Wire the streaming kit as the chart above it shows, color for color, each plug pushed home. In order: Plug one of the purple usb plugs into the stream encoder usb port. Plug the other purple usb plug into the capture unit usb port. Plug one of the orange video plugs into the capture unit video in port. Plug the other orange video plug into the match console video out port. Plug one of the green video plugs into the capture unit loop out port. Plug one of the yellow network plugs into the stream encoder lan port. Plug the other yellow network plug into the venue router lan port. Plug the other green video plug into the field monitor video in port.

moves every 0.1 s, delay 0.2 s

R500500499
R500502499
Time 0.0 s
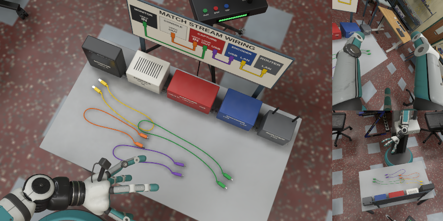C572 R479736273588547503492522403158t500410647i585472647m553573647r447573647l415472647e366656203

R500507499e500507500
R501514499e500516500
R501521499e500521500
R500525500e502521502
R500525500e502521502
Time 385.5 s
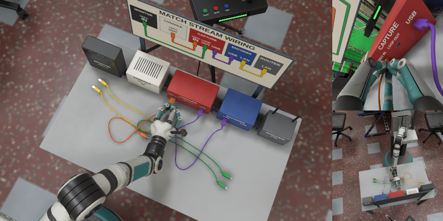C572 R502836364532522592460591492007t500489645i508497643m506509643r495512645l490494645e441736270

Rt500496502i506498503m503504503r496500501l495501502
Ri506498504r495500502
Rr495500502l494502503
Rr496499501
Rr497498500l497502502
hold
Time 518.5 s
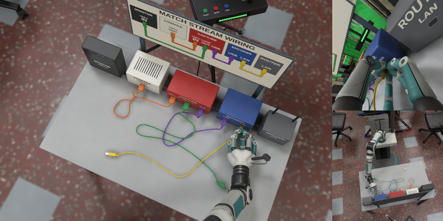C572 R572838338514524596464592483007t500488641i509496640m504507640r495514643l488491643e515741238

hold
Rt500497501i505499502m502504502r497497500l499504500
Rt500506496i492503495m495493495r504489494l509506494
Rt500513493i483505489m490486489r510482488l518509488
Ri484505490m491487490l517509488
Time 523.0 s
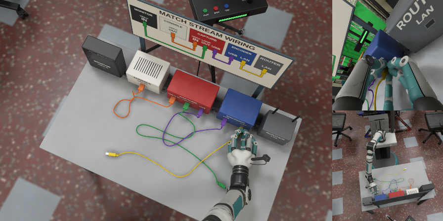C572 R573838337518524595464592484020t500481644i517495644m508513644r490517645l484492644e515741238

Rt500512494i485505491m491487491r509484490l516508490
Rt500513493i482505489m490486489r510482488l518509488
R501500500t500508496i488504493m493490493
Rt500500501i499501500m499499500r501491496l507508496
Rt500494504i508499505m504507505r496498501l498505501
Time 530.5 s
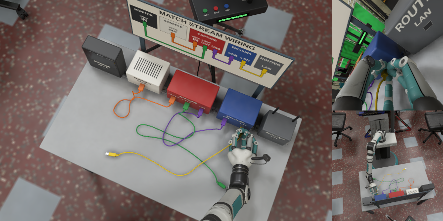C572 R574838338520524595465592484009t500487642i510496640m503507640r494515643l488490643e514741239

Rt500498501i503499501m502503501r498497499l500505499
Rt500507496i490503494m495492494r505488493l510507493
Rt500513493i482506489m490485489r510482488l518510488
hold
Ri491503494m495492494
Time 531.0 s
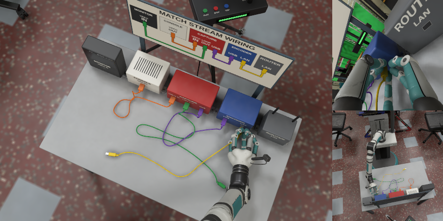C572 R573838338519524595465592484007t500488641i509496640m503506639r494514643l488490643e514741239

Rt500499500i501501500m500500501r501492496l506508496
Rt500493503i509498505m505508505r495500501l497505501
Rt500492504i510498505m506509506r494501502l495505502
Rm505507504
Rt500502499i497501498m498497498r501493497l505506497
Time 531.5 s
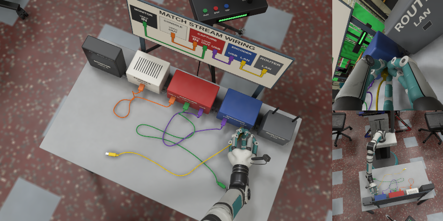C572 R574838338520524595465592484016t500483644i515495643m506511643r492516644l486491644e514741239

Rt500511494i486505492m492488492r508485491l514509491
Rt500513492i483506489m490486489r510482488l518510488
Rt500509495i488504492m493490492
Rt500503499i496502498m498497498r503488494l510509493
Rt500496502i505499503m503504503r498496499l501507498
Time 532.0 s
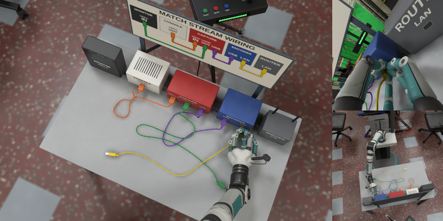C572 R574838338520524595465592484006t500488641i509496639m503506639r495514643l488490643e514741239

Rt500492504i510498506m506509506r494501502l495505502
Rm506508505
Rt500497502i504499502m503504502r496498500l499505500
Rt500506497i492503495m495493495r504489494l509507494
Rt500513493i483506489m490485489r510482488l518510488
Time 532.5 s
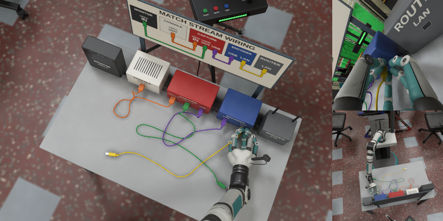C572 R574838338520524595465592484020t500481645i517495644m508513644r490517645l484491645e514741239

Rt500512493i484505490
Rt500507496i490503494m495492494
Rt500500499i500501500m500499500r501492496l506509495
Rt500494503i508499504m505507505r495499501l497506500
Rt500493504i511498505m506509506r493501503l495505502
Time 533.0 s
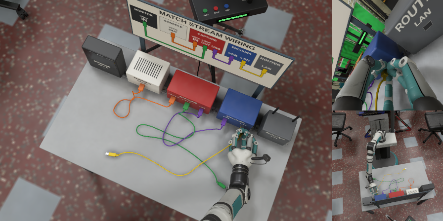C572 R574838338520524595465592484007t500488642i509496640m503506639r495514642l488490643e514741239

Ri509498504r494500502
Rt500501499i498501499m499499499r500493497l504506497
Rt500510494i487504492m493489492r507485491l514508491
Rt500513493i482506489m490485489r510482488l518510488
Rt500509495i487504492m493489492
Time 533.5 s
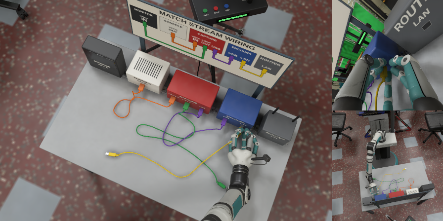C572 R574838338520524595465592484013t500485643i514496642m506510642r492515644l486491644e514741239

Rt500503498i495502497m497496497r504488493l511510492
Rt500496502i504500503m502503503r498495499l502507499
Rt500492504i511498505m506509506r494501502l495504502
Ri510498505
Rt500496502i506499503m504505503r496499501l498505500
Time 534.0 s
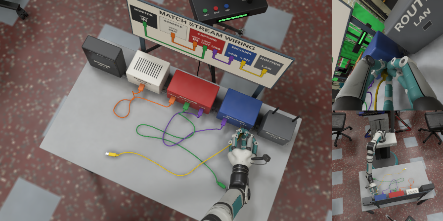C572 R574838338520525595465592484012t500485643i513496642m505509642r493515644l487491644e514741239

Rt500505497i493502496m496494496r503490495l508507495
Rt500512493i483505489m491486489r509483489l517509488
Rt500512493i483505489m491486489r510482488l518509488
Rt500507496i489504494m494492493r507484490l515510490
Rt500500501i499501500m500500501r501491496l506507495
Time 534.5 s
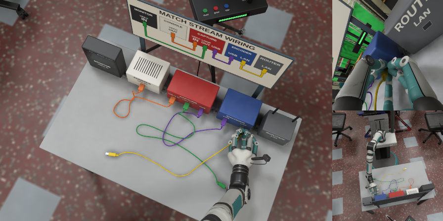C572 R573838338519524595465592484007t500488641i509496639m503506639r494515642l488491643e514741239

Rt500494504i508499505m505507505r496498501l497505501
Rt500492504i510498505m506509506r494500502l495504502
hold
Rt500503498i497501498m498498498r502492496l506506496
Rt500511494i486505491m492488491r508484490l515508490
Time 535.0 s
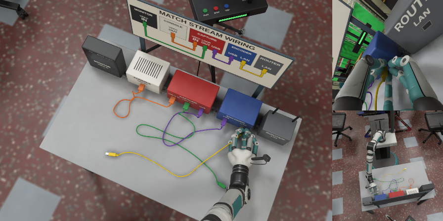C572 R574838338520525595465592484020t500481645i517494644m508513644r491517645l484492645e514741239

Rt500513493i483506489m490486489r510482488l518509488
Rt500508495i488504493m493490493r507484490
Rt500500499i499501500m499500500r501491496l506507496
Rt500493503i508499505m504507505r496498501l497504501
Rt500492504i510498505m506509506r494500502l495504502
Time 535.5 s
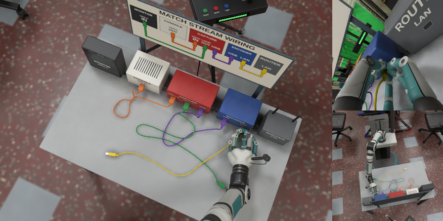C572 R573838338520524595465592484007t500488641i509496640m503506639r495515643l488491643e514741239

Rr495499501
Rt500503499i497502498m498498498r502492496l506506496
Rt500511494i486505491m492488491r508484490l515508490
Rt500513493i483506489m490486489r510482488l518509488
Ri488504493r507484490
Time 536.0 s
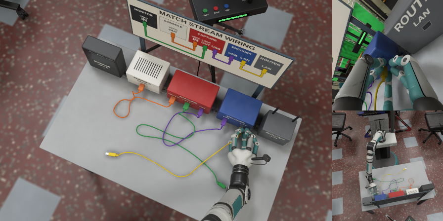C572 R574838338520524595465592484012t500485643i513496641m506509641r494515643l487492643e514741239

Rt500501500i499501500m499500500r501491496l506507496
Rt500494503i508499505m504507505r496498501l498504501
Rt500492504i510498505m505509506r494500502l495503502
hold
Rt500501499i498501498m499499499r501493497l504505497
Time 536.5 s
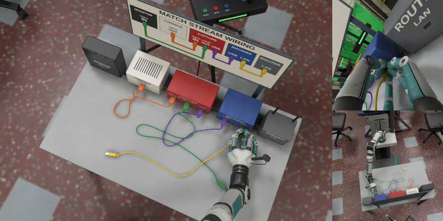C572 R574838338520525595465592484015t500483644i515495643m506510643r492516644l486492644e514741239

Rt500510494i487504492m493489492r507486491l514508491
Rt500513492i482506489m491485489r510482488l518509488
Rt500509495i487504493m493490492
Rt500501500i498502499m499499499r502490495l507508495
Rt500495503i507499504m504506504r496498500l498505500
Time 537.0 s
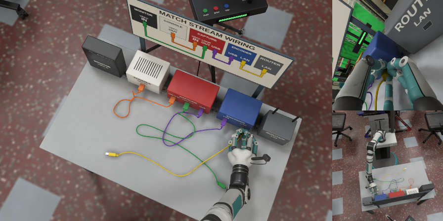C572 R573838338520524595465592484007t500488641i509496639m503506639r495515643l489491643e514741239

Rt500493504i510498505m505509506r494500502l495504502
Rm505508505
Rt500502499i498501499m499499499r501492497l504505497
Rt500510494i487505492m492489491r508485491l514508491
Rt500513493i483506489m490485489r510482488l518509488
